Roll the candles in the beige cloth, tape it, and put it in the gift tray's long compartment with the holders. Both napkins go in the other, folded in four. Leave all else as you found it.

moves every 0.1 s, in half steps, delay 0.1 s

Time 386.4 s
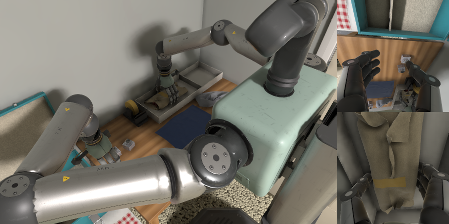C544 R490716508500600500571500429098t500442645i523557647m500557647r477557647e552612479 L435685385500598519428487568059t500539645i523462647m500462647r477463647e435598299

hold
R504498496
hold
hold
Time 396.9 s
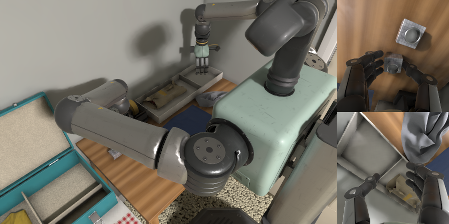C544 R537687531500600500507500400059t500461645i523538646m500538646r477538646e597595492 L448716426500600500414500552041t500530644i523470647m500471647r477471647e437608361

Lt500491498i500506499m500505499r500505499
Lt500487497i500508499m500507499r500507499
Li500506499
Lt500489497i500506499m500509498r500508498
Lt500489497r500508498
Lt500488497
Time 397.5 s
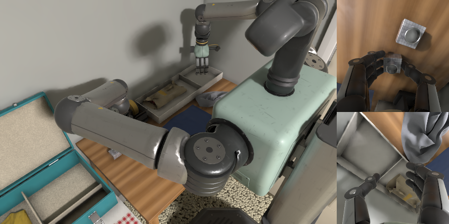C544 R537687531500600500507500400059t500461645i523538646m500538646r477538646e597595492 L448716426500600500414500552035t500526644i523475646m500473646r477473646e437608361

hold
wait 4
L501492499
L503486497
L504478499500498500500
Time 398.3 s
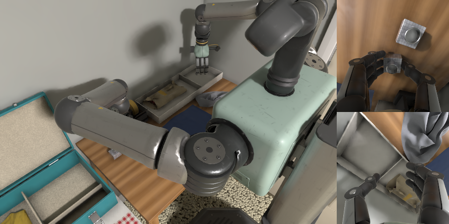C544 R537687531500600500507500400059t500461645i523538646m500538646r477538646e598595492 L448716426500600500414500552035t500526644i523475646m500473646r477473646e437608361

L504470499
L506466500500496500500
L507468499500496500500
L508474500500494500500
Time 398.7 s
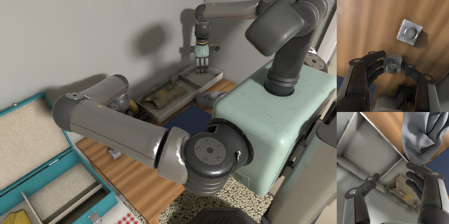C544 R537687531500600500507500400059t500461645i523538646m500538646r477538646e598595492 L449711426500600500414500551035t500526644i523475646m500473646r477473646e437605361

L510478502500492500500
L515482505500488500500
L522484510500484500500
L529484514500478500500e510492520
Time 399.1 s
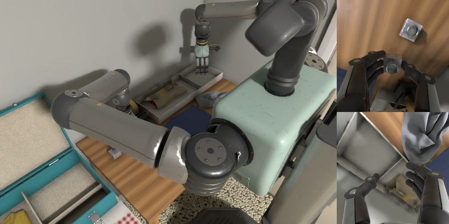C544 R537687531500600500507500400059t500461645i523538646m500538646r477538646e598595492 L451706428500600500411500545035t500526644i523475646m500473646r477473646e437603361

L533484516500474500500
L539486519500470500500
L541488522500466500500e520494533
L543488526500464500500e525486539
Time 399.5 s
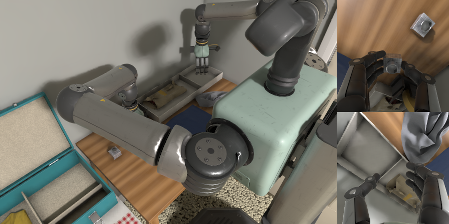C544 R537687531500600500507500400059t500461645i523538646m500538646r477538646e597595492 L457703431500600500405500530035t500526644i523475646m500473646r477473646e440602365

L544488528500464500500e526490541
L544490528500466500500e528490540
L543492529500464500500e531494542
L541492530500466500500e529500541
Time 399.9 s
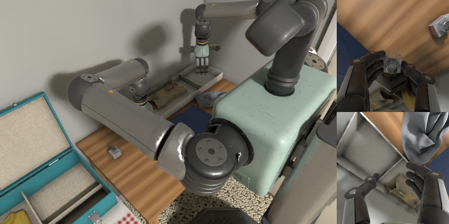C544 R537687531500600500507500400059t500461645i523538646m500538646r477538646e598595492 L467701437500600500400500503035t500526644i523475646m500473646r477473646e445599373

L537494529500470500500e527504535
L537498531500470500500
L534498537501470501500
L535498541501470501500e540506544
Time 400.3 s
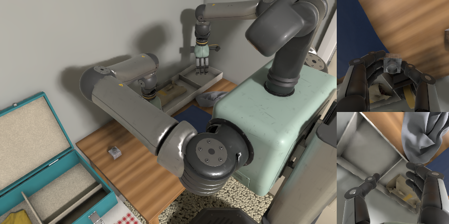C544 R537687531500600500507500400059t500461645i523538646m500538646r477538646e597595492 L477700445500600499403500475035t500526644i523475646m500473646r477473646e451600382

L536498546501470499500e547496546
L533498551501472499500e550502546
L530498551501472501500e553510546
L527498548501472501500
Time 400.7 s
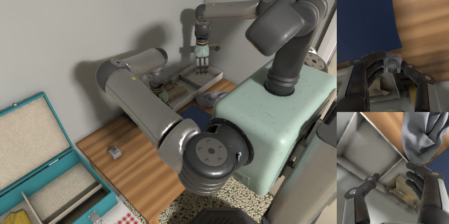C544 R537687531500600500507500400059t500461645i523538646m500538646r477538646e597595492 L483700454500600500410500457035t500526644i523475646m500473646r477473646e460600391

L522498545500476500500
L514498539500480500500
L508498533501484499500
L499500528503488500500
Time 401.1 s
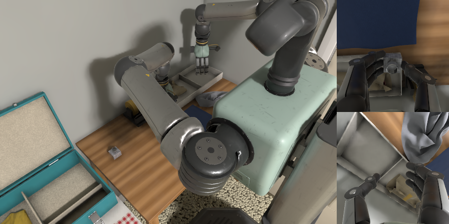C544 R537687531500600500507500400059t500461645i523538646m500538646r477538646e597595492 L489700466500600499420500440035t500526644i523475646m500473646r477473646e471603399

L492502527501490501500
L489502526500490500500
L486504526500492500500
L485506522501494501500
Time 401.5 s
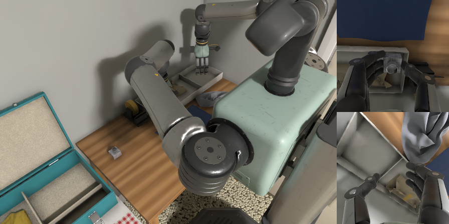C544 R537687531500600500507500400059t500461645i523538646m500538646r477538646e597595492 L488700473500600500427500432035t500526644i523475646m500473646r477473646e477605403

L486504518501494501500
L491502511
hold
hold
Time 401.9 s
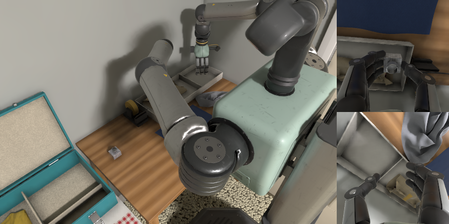C544 R537687531500600500507500400059t500461645i523538646m500538646r477538646e597595492 L485702478500600500429500429035t500526644i523475646m500473646r477473646e484609406

hold
hold
hold
hold
L499496493
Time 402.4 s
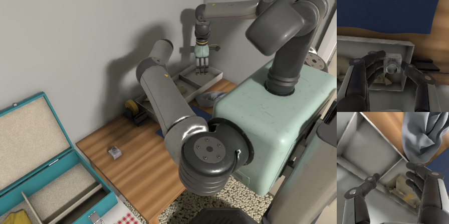C544 R537687531500600500507500400059t500461645i523538646m500538646r477538646e597595492 L485702478500600500429500429035t500526644i523475646m500473646r477473646e484609406

hold
hold
hold
L503504497
L504510499
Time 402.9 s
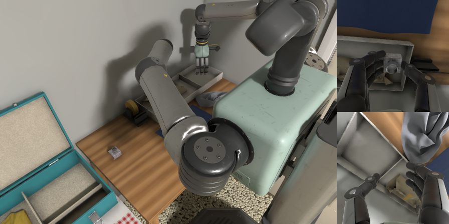C544 R537687531500600500507500400059t500461645i523538646m500538646r477538646e597595492 L485702478500600500429500429035t500526644i523475646m500473646r477473646e484608406

L506514500
L504518502
L504520502
L504520499
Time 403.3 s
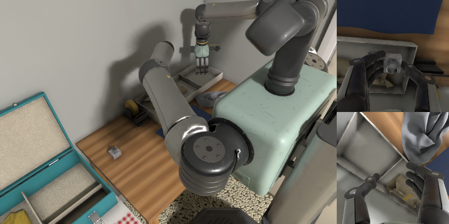C544 R537687531500600500507500400059t500461645i523538646m500538646r477538646e597595492 L486705479500600500429500429035t500526644i523475646m500473646r477473646e486611407

L503518497
L500518494
L500518494
L500518494
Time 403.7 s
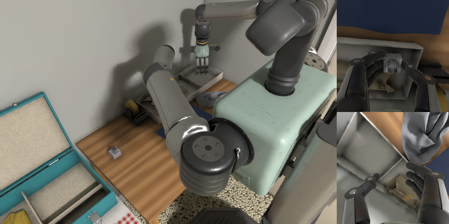C544 R537687531500600500507500400059t500461645i523538646m500538646r477538646e597595492 L486709480500600500429500429035t500526644i523475646m500473646r477473646e489615408

L500516494
L500514494
L500510494
L500506494t500491498i500503499m500506499r500505499
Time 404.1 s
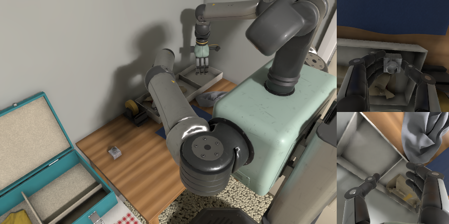C544 R537687531500600500507500400059t500461645i523538646m500538646r477538646e597595492 L486714480500600500429500429035t500526644i523475646m500473646r477473646e490618408

Lt500497500i500501500m500502500r500502500
Lt500501500i500499500m500499500r500499500
hold
Li500499500m500499500r500499500
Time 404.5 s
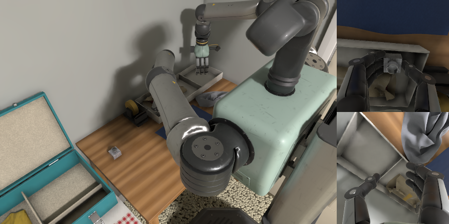C544 R537687531500600500507500400059t500461645i523538646m500538646r477538646e597595492 L486715480500600500429500429037t500527645i523475646m500472647r477473647e491619408

Lt500501500i500498500m500499500r500499500
Lt500503500i500496500m500497500r500497500
Lt500506500i500493500m500495500r500495500
Lt500506500
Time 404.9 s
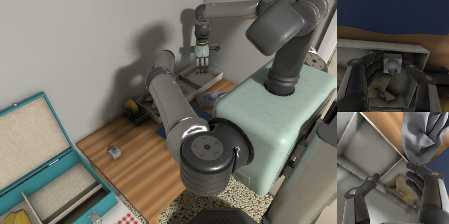C544 R537687531500600500507500400059t500461645i523538646m500538646r477538646e597595492 L486715480500600500429500429041t500529645i523472646m500470647r477471647e491619408

Lm500498500r500498500
Li500499500
Lt500501500
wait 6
L502490493
L502482493
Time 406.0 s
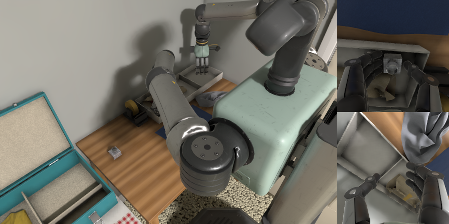C544 R537687531500600500507500400059t500461645i523538646m500538646r477538646e597595492 L486715480500600500429500429049t500534645i523467646m500467647r477468646e491619408

L500472494
L500466494
L500462494
L499462493
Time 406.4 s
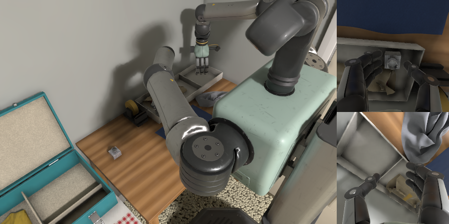C544 R537687531500600500507500400059t500461645i523538646m500538646r477538646e597595492 L486710480500600500429500429049t500534645i523467646m500467647r477468646e489615408

L500468492
L502474487
L504480472500500497500
L503480456502500496500
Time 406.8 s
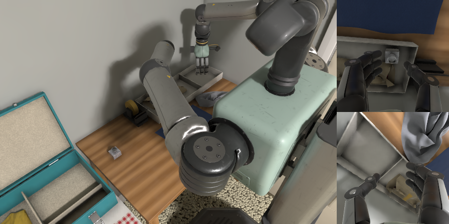C544 R537687531500600500507500400059t500461645i523538646m500538646r477538646e597595492 L486703479500600500429500429049t500534645i523467646m500467647r477468646e486610407

L503480443503500497500
L500484438504500496500e427470456
L496488439504500496500e440466458
L490490441502500496500
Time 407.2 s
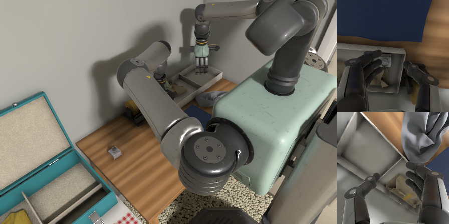C544 R537687531500600500507500400059t500461645i523538646m500538646r477538646e597595492 L487700469502600502429503429049t500534645i523467646m500467647r477468646e469604398

L480494445503500494500
L470498446504500496500
L462500443504500496500
L456498440504502496500
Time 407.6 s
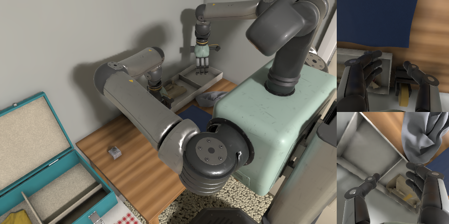C544 R537687531500600500507500400059t500461645i523538646m500538646r477538646e597595492 L483699457505600505429507429049t500534645i523467646m500467647r477468646e456601387

L452498438504502496500
L451498437503502497500e452492433
L449500438503502497500
L450498442504500496500
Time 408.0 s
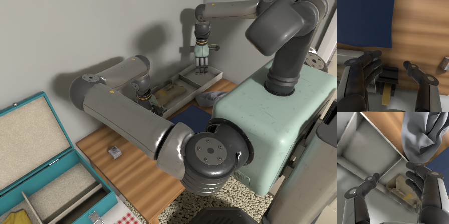C544 R537687531500600500507500400059t500461645i523538646m500538646r477538646e598595492 L472699444507599508429511431049t500534645i523467646m500467647r477468646e444601372

L450498445
L451500452503500497500t500501500r500499500
L451502455
L448506455503500500500e482502451
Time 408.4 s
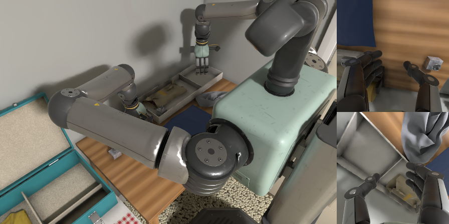C544 R537687531500600500507500400059t500461645i523538646m500538646r477538646e597595492 L461699433509599511429515431049t500534645i523467646m500467647r477468646e436601357

L445508458504500499500e484502450
L444508459i500499500m500499500e485506451
L444510462503500497500e489508458
L445512463
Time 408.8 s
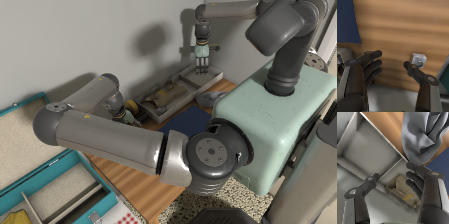C544 R537687531500600500507500400059t500461645i523538646m500538646r477538646e597595492 L449701424510599513429517431049t500534645i523467646m500467647r477467646e432601345

L452510468501500499500
L456510472503500500500t500501500r500499500
L467508479
L474506483
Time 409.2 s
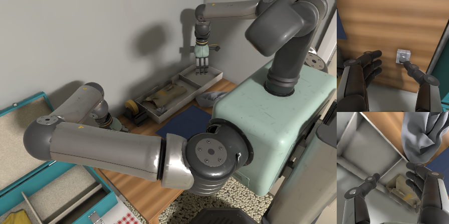C544 R537687531500600500507500400059t500461645i523538646m500538646r477538646e597595492 L439703418511598515429518432050t500534645i523467646m500467646r477467646e431603337

L485502489
L495500494
hold
hold
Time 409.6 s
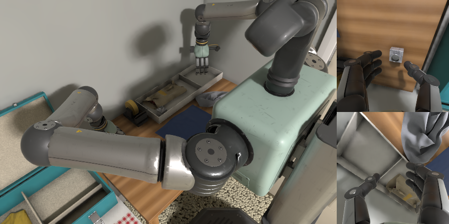C544 R537687531500600500507500400059t500461645i523538646m500538646r477538646e597595492 L434704415511598515429519432051t500535645i523467646m500467646r477466646e430604335

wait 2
L500498500
L501500501
hold
L501498499
hold
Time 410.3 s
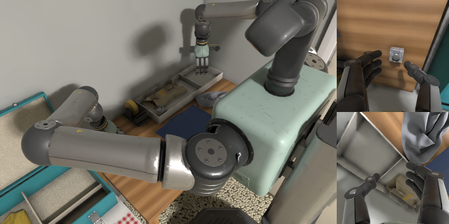C544 R537687531500600500507500400059t500461645i523538646m500538646r477538646e597595492 L434704415511598515429519432051t500535645i523467646m500467646r477466646e430604335

hold
L501504499
L501510499
L500516497
L499522499
